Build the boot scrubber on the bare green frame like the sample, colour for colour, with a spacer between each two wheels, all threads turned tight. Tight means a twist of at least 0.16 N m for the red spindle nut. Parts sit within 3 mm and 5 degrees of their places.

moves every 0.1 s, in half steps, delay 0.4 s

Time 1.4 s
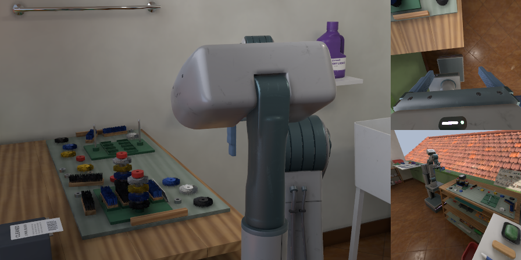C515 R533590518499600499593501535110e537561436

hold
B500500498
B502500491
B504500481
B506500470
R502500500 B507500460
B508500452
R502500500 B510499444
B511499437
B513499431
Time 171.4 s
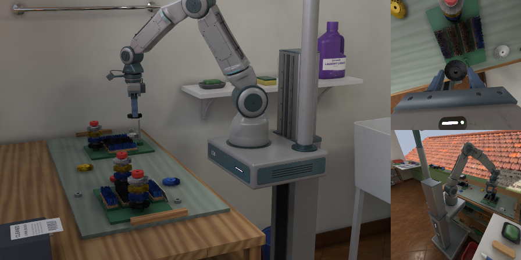C515 R438611705500600499484501599057e500505668

hold
R500502500
hold
hold
hold
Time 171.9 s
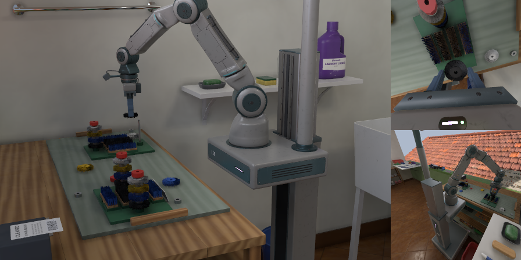C515 R433612716500600500485500599057e494508671

hold
R518500503
R534502505
R542502507
R536504506
R522506504
R512508501
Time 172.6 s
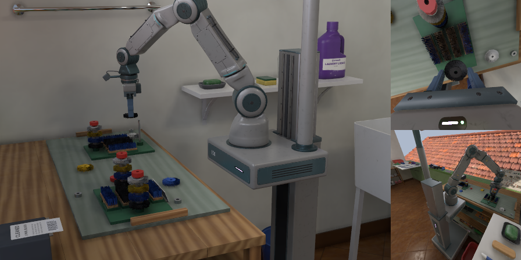C515 R434613716500600500485500599057e494508671

R504510501
R500512500
R500516500
R500518500
R500514500
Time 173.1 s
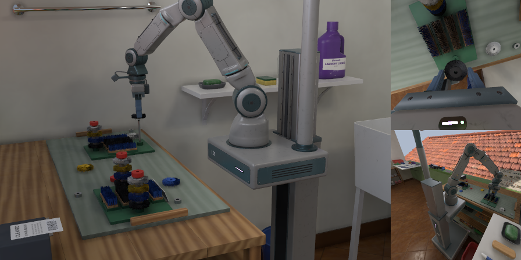C515 R441614717500600500485500599057e498506672

hold
hold
R501504498
R501504496
R502502499
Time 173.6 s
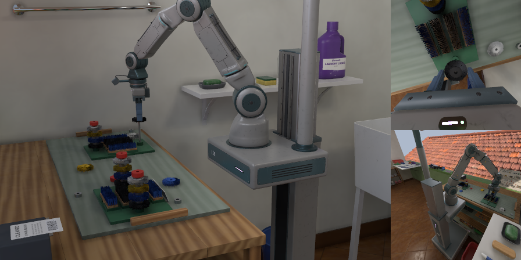C515 R441617717500600500485500599057e497507672

R503502503
R499504504
R495504503
R496504501
R500510500
R502530501
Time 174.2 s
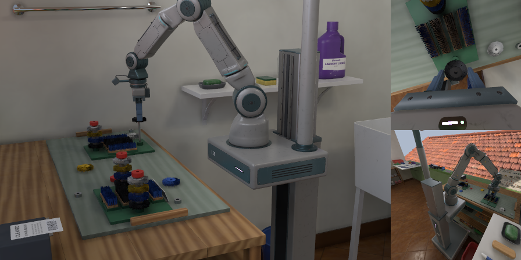C515 R441617717499600500485500599057e497507672

R502556501
R500576500
R500580500e452534510
R500568500e458530509
R500552500500498500511e471524509
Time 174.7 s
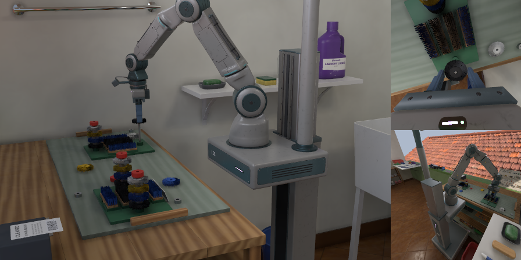C515 R441620717500600500485500599057e495508672

R502528501e486514506
hold
hold
hold
hold
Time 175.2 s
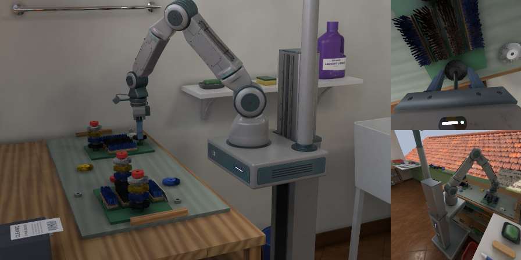C515 R441637717500600500484500599058e485515675

R498472499500502500500
R498440501500506500496
R498408506499518502500
R498396516499530502490
R491394533499540502500
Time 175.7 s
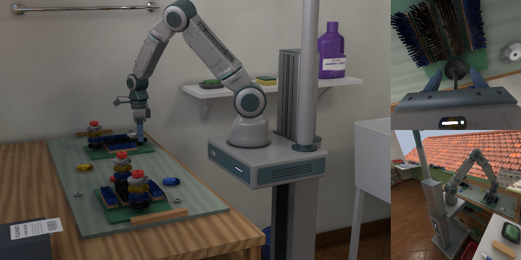C515 R441638717500600500484500599068e485515675

R486404552499542502490
R477434579499544502500
R471468598501546502494
R469504608502548501500
R468524609502548501500
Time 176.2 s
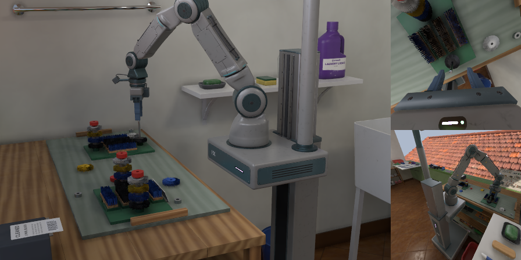C515 R440615721499600500506500600045e495508672

R471538608501548502500
R472546604501546504500e437570557
R473554600501544502500
R471558598501544502500
R474566595501542502500
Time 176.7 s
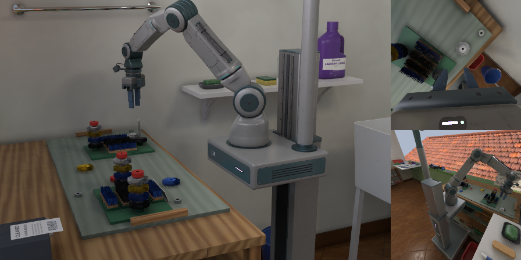C515 R434611743498600501541500591039e486515680

R477568585503536503500
R484566560503524503500
R488556536501512502500
R495536517
R496518507502502501500
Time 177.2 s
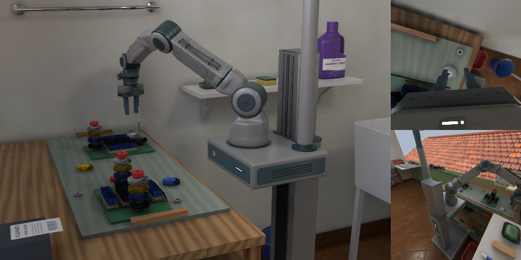C515 R427626771498600502575500566039e472535696

hold
hold
R500500500
hold
hold
